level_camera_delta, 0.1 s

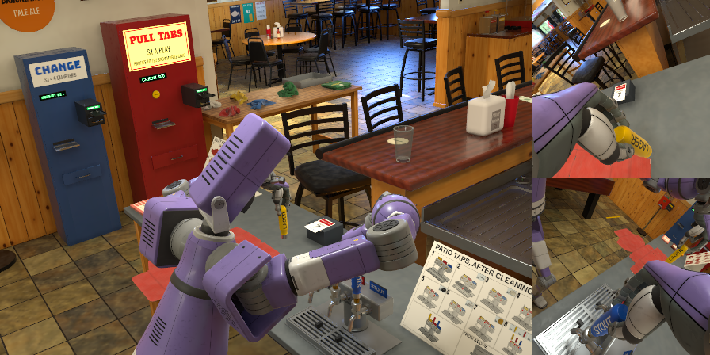R 194 834 1364, 1 100 -3, -80 2 60, 22, tips 15 25 124, 24 61 126, 7 63 125, -10 42 57. L -9 808 1719, 0 100 -1, -48 -1 -88, 22, tips 15 -27 125, 24 -64 125, 6 -64 125, -10 -43 55. Base. Camera 1143, -3 37 93, 100 8 0

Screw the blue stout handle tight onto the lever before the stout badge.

R502500501501560500486t503526491i497486495m499487494r500500500 L500500500500500500485t502478493i498510497m500510496 B500500500
